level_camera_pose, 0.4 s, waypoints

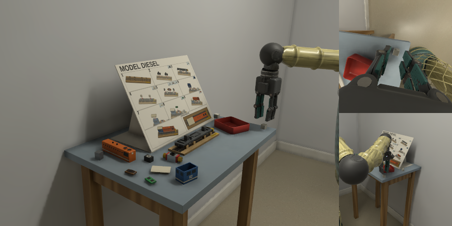R 378 335 1069, 0 100 -1, 69 0 -72, 33. Camera 395, 0 30 95, 100 -1 0
R595584517500600499569500428033

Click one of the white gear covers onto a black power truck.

R595592517500600499570499428033
